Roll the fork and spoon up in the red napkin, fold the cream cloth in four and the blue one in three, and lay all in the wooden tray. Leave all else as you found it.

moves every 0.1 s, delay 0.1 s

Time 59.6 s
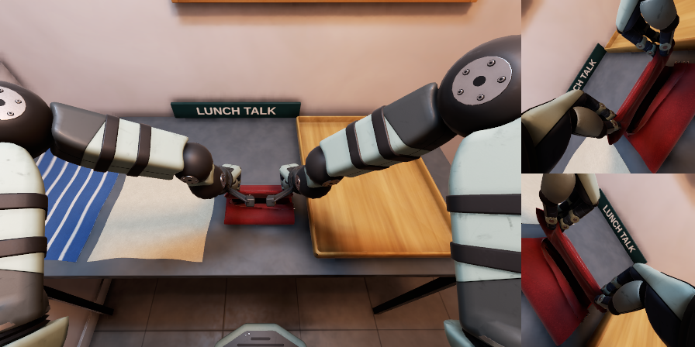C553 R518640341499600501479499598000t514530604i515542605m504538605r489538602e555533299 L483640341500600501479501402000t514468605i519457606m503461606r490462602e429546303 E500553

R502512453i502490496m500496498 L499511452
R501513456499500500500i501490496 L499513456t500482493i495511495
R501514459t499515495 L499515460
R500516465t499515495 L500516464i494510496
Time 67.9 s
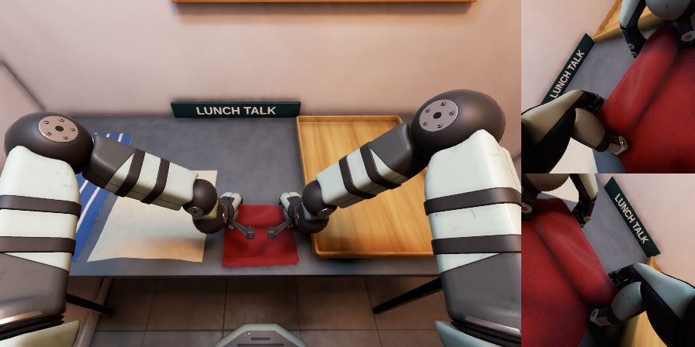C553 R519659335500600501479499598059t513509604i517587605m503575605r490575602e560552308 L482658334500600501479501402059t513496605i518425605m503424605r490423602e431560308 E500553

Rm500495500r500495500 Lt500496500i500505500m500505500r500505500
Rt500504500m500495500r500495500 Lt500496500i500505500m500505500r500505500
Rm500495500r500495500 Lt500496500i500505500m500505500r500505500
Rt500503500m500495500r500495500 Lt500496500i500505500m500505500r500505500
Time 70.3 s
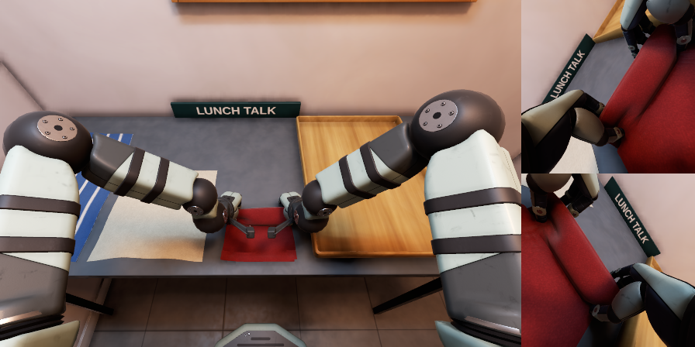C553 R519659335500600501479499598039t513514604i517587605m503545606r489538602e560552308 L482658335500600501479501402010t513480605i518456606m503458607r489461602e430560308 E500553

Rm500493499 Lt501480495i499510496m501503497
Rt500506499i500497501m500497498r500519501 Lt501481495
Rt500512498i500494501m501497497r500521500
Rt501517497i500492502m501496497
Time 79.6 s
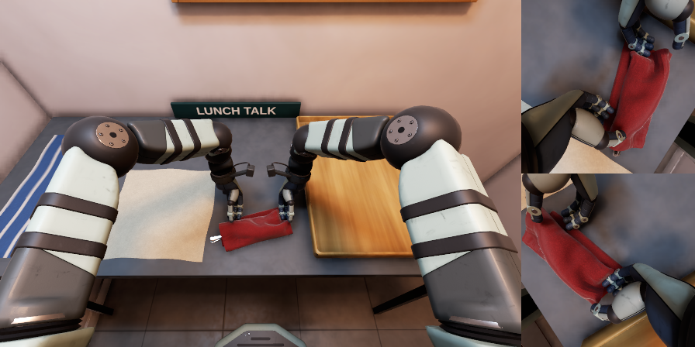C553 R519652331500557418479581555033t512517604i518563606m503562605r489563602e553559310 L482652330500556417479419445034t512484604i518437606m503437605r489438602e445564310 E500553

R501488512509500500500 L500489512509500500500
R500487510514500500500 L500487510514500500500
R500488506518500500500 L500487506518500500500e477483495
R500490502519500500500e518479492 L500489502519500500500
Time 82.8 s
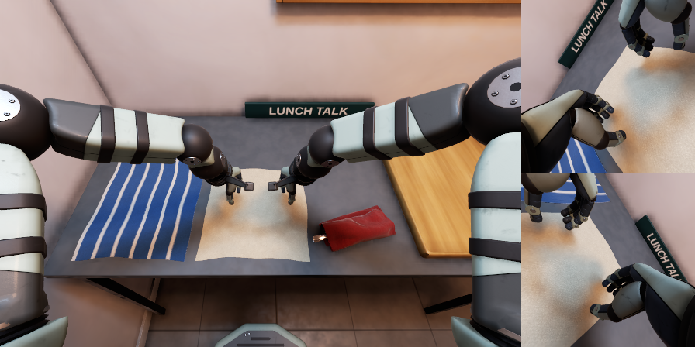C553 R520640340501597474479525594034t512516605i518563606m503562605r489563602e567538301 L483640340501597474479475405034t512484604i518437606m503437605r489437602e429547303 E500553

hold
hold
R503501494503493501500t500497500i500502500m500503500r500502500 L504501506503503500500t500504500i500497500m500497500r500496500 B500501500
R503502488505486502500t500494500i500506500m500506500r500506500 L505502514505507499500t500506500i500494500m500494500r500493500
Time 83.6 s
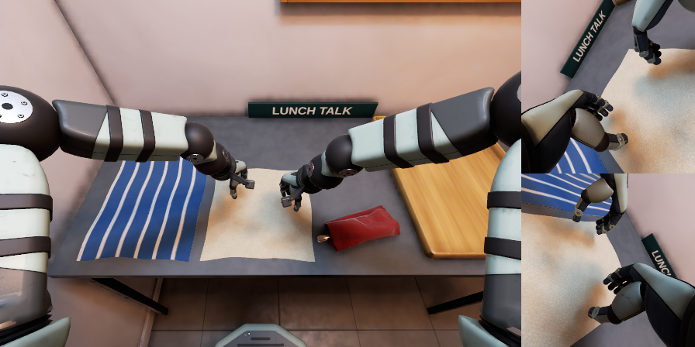C553 R521641336503598482457517589045t512511605i518568606m503568605r489569602e572538299 L485640347499598482468483407045t512489604i518432606m503432605r489431602e429548304 E500553

R506503486506482502500 L509503517506509499500
R505503486505482502500 L510503517506509499500
R505504486505482502500 L513503517506509499500
R506505485505482502500 L516504516506510499500
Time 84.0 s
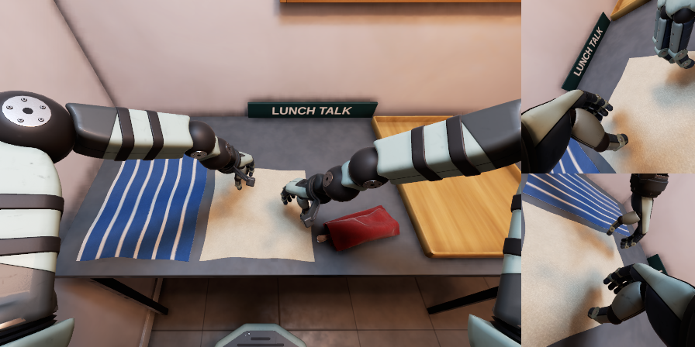C553 R523641330502600491435508576045t512510605i518569606m503568605r489569602e581539297 L489641355499600491456491411046t512490604i518431606m503431605r489431602e431551306 E500553

R507505484505481502500 L520505515505510499500
R507506484504481502500e522511493 L524506515504511499500
R507509483502481502500 L532508513503513499500
R507511482501481501500 L539510512503514499500
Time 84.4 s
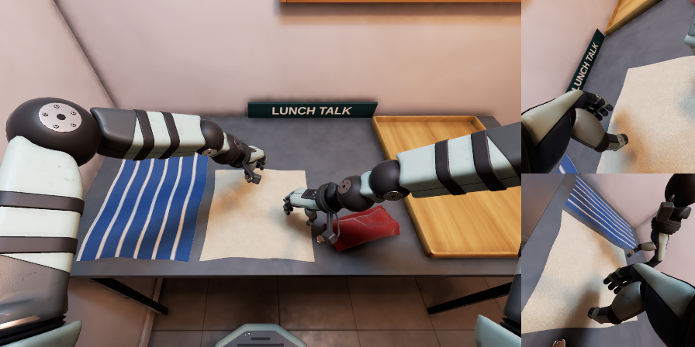C553 R526643325501600499417501556045t512510605i518569606m503568605r489569602e590543294 L497643362499600498443497418046t512490604i518431606m503431605r489431602e437555308 E500553

R508511481501481500500 L546511510502515499500
R508512480501481500500 L550512509501515500500
R508514480500482500500 L552513509500515500500
R507515481500483500500 L551514508500515500500
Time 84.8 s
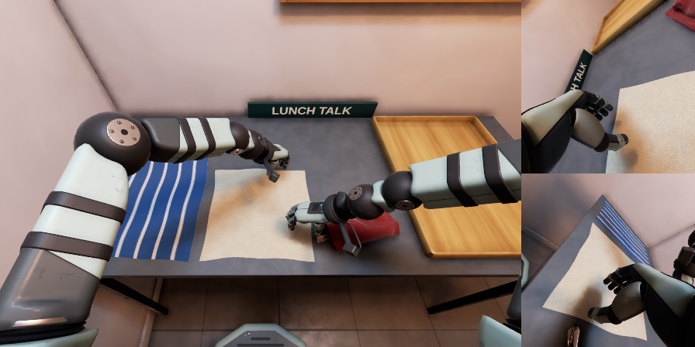C553 R529648317500600500405500532045t512510605i518569606m503568605r489569602e595547293 L515647367499600500427500432046t512490604i518431606m503431605r489431602e452563310 E500553

R505518486500487499500 L537518506501511500500
R503522491500491499500 L522522503501507499500
R501524495 L508523502
R499522498 L501521500
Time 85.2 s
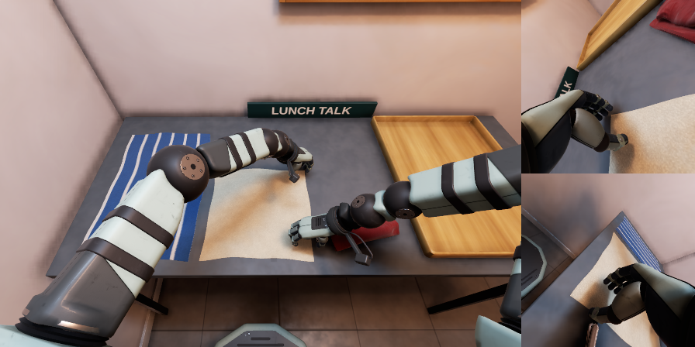C553 R531655312500600500401500513045t512510605i518569606m503568605r489569602e594551295 L531655370499600500417499445046t512490604i518431606m503431605r489431602e469577308 E500553

R499514499 L499513499
hold
Rm500501500
R501506500499500499500m500502500
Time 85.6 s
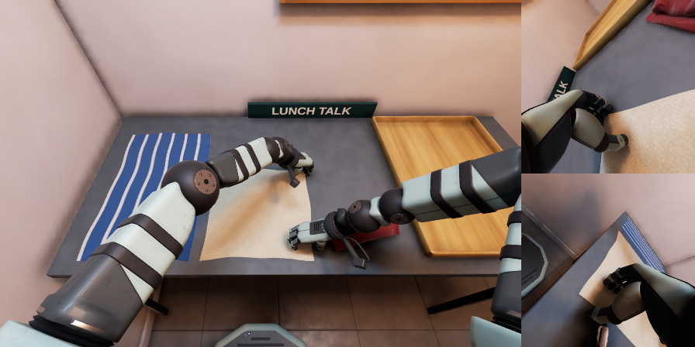C553 R531660312499600501401499512044t512510605i518567605m503568605r489569602e593555298 L532659371500600500416500445046t512490604i518431606m503432605r489431602e472583307 E500553

Rt501500500 Lt501500501
Ri500502500m501502501
Rt501502500i500499500m500499501r500498500 Lt501497501i500502500m500501501r500502500
Rt500505500i500495500m500496501r500495500 Lt501495500i500505500m500505500r500505500
R501505499m500495500r500495500
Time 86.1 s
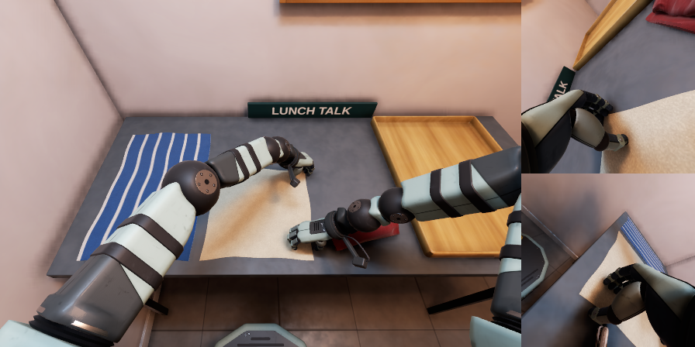C553 R531659312499600500401499511045t512510605i518567605m503568605r489569602e593555298 L532659371500600500416500445046t512490605i518432606m503432605r489431602e472583307 E500553

Ri500495500m500495500r500495500 Li500505500m500505500r500505500
Rt500505500i500495500m500495500r500495500 L499505499t500496500i500506500m500505500r500505500
Rm500495500r500495500 L498505498t500495500i500506500m500505500r500505500
R501505499t500505500i500495500m500496500r500495500 L498505497i500506500m500505500r500505500
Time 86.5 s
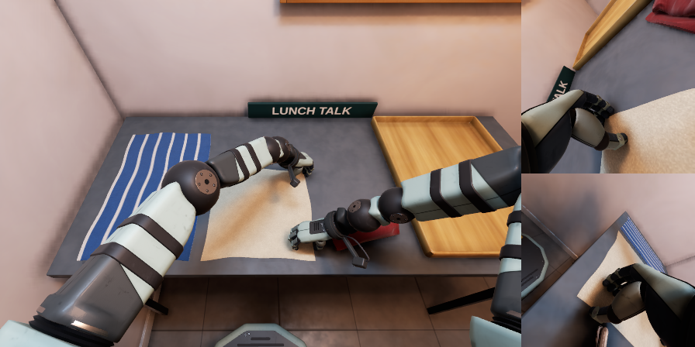C553 R531659312499600500401499511038t512512605i518563605m503563605r489562602e593555298 L532659370500600500416500445038t512488605i518438606m503438605r489437602e472583307 E500553

Rt500505499i500495500m500495500r500495500 Lt501495500i500506500m500505500r500505500
Rt500506499m500496500r500495500 L499505498500500500500t501495500i500506500m500505500r500505500
R501505499t500506500i500495500m500496500r500495500 L499505497t501494500i500506500m500505500r500505500
R501505499t500504500m500496500r500495500 L498505497t501494500i500506500m500505500r500505500
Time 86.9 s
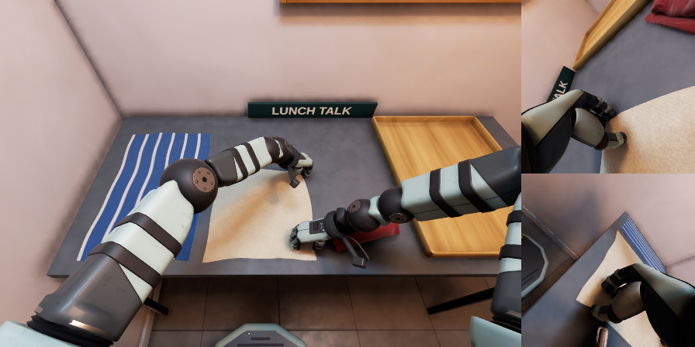C553 R530659312499600500401499511029t512516604i518559605m503557605r489556602e593555298 L532659370500600500416500445029t512486605i518446606m503444605r489443602e472582307 E500553

Rt500504500i500496500m500496500r500495500 Lt501493500i500506500m500505500r500505500
Rt500505500i500496500m500495500r500495500 L498506497t501493500i500507500m500505500r500506500
R501505499i500496500m500495500r500495500 Lt501493500i500507500m500505500r500506500
Rt500506500i500496500m500495500r500495500 L499506497t501492500i500507499m500505500r500506500
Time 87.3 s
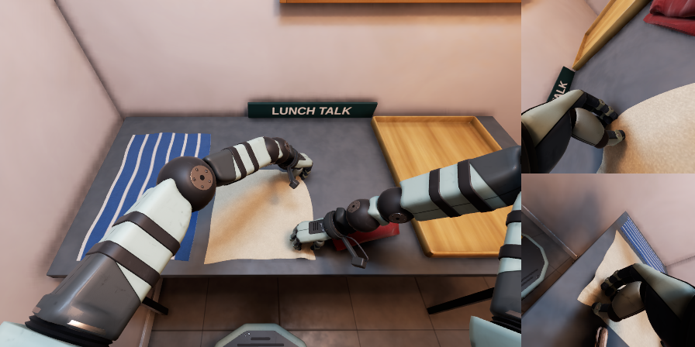C553 R530659312500600500401500511021t512519605i518554605m503553605r489550602e593555298 L532659369499600500416500445018t511482605i518453606m503450605r489450602e471581308 E500553

R500505499t500507500i500496500m500495500r500495500 L499506497t501492500i500507498m500505500r500506500
Ri500496500m500495500r500494500 L498506497t502491499m500505499r500506500
Rt501507499i500496500m500495500r500494500 Lt502496499m500505500r500506500
Rt501508499i500496500m500495500r500494500 L499506498m500505500
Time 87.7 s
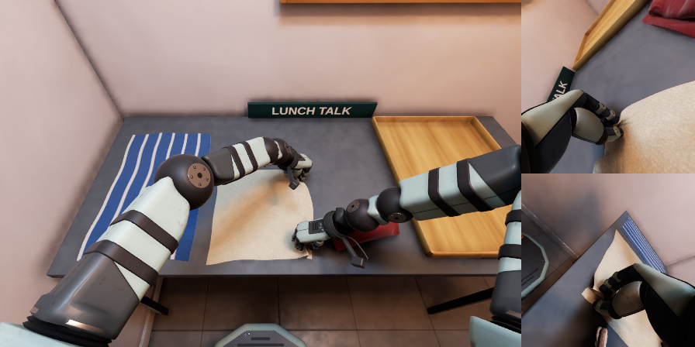C553 R530659312500600500401500511012t512523605i518549605m503547605r489544602e593555298 L531659369499600500416500445005t511476605i518461605m503456605r489457603e470580308 E500553

R500505499i500496500m500495500 L499506498m500504501
Rt500507499i500496500m500495500 L498505497t501493499i499503499m500499500
R499505498t500507500i500496500m500495500 Lt502485496i498508497m500500499
Rt500507500i500496500 L498505497t503477492i498511494m500502497
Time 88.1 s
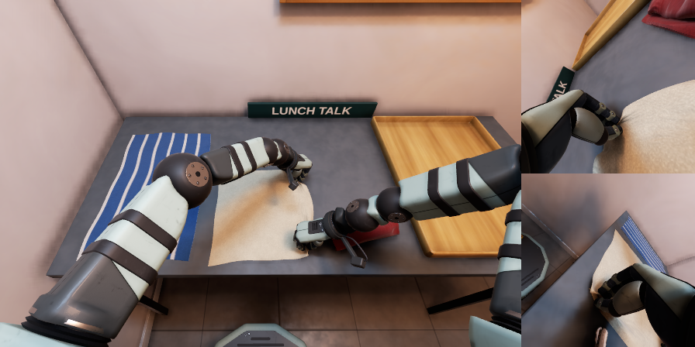C553 R530659312500600500401500511003t512527605i518544605m503541605r489538603e592555298 L531659368499600500416500445000t512474604i518462604m504462605r489461603e469579308 E500553

Rt500508499i500496499 L499505498t503477491i498513493m500504497
R500504499t501510499i500495499 L498503499
R496496499t502511497i499497499m501497499 L495495502
R492487499t502519493i499492496m501495497 L490485505i497513494
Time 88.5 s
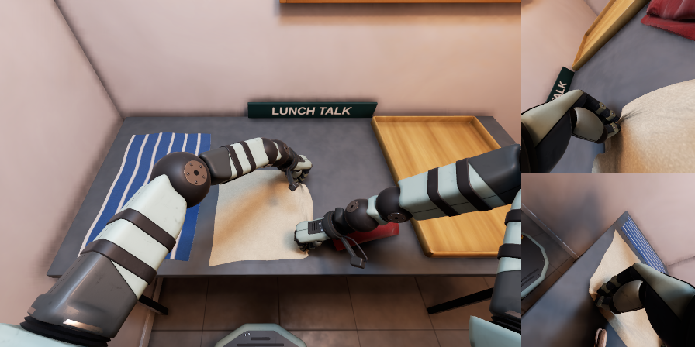C553 R530659312501600500401500511000t512528606i518542606m503539606r489538603e592554298 L531659368499600500416500445000t511470604i518462604m503461604r489461603e469579308 E500553

R486478500t503528488i498487494m501492495 L486477506500499499500t504479491m501505498e483484505
R482475500500501499500t504530488i498486494m501491495 L482474505500500498500
R474477499500500496500t504530487 L474477504500500495500
R468480500500500493500e467479508 L467480503500500493500
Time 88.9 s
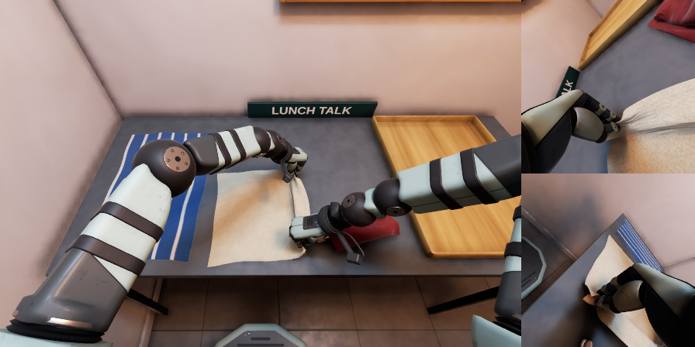C553 R525651311501600500401501512000t512529606i518539604m502540606r489538602e590548297 L526651370501600500416501445000t511469604i518462604m503461604r489461603e462573310 E500553

R463483500500500492500 L463484502500500491500
R465487500500500492500 L465486501500500491500
R478493499500500495500 L478493499
R492498499500500498500 L492497499
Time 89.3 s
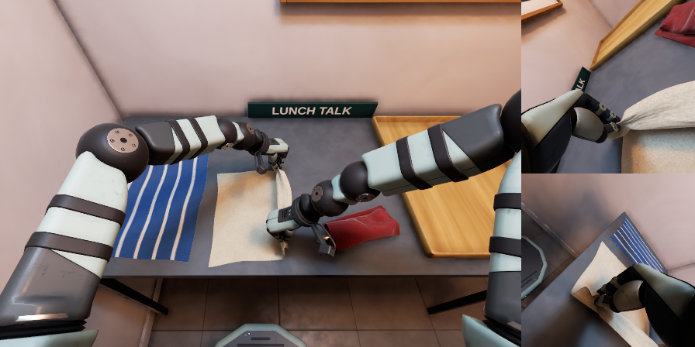C553 R512644312512599500401512512000t512529606i518540605m502540606r489538602e575540300 L513644370512599500417510445000t511469604i518462604m503461604r489461603e445567311 E500553

L501501499
R502501499
hold
hold
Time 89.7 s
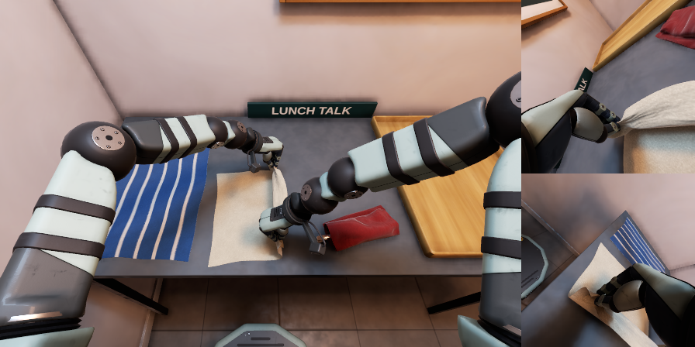C553 R510643312513599500402513512000t512529606i518540605m502540606r489538602e571539300 L511643370513599500417511445000t511469604i518463604m503461604r489461603e442566311 E500553

L499501500
L499501500
hold
hold
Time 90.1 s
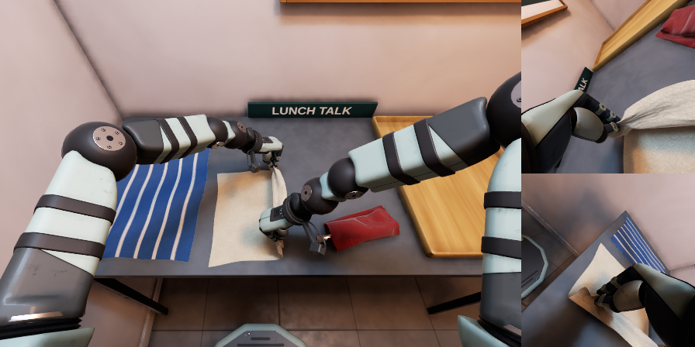C553 R510643312513599500402513512000t512529606i518540605m502540606r489538602e571539300 L511643371513599500417511445000t511469604i518463604m503461604r489461603e442567311 E500553

hold
Rt503527489i498489495m502492496e506506501 Lt503481493i498510495m501504498
Rt503525490i498490495m502493496e516514502 Lt503483494i498509496
R500501499t502523491i498490496e523522503 Lt503484495m501503499
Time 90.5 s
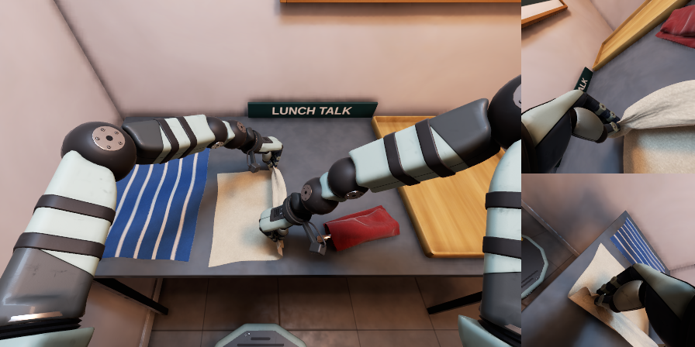C553 R510643312513599500402513512000t513529606i519540605m503540606r489538602e573540300 L511643371513599500417511445000t511469604i517462604m503461604r489461603e443567311 E500553

Rt501522492i496491496m500493496e524529504 Lt503485495i499509496
Ri495492497e522529503 Lt503486495
R499501498t501521492e519529502
Rt502520493e517529501 Lt502487495i496506497
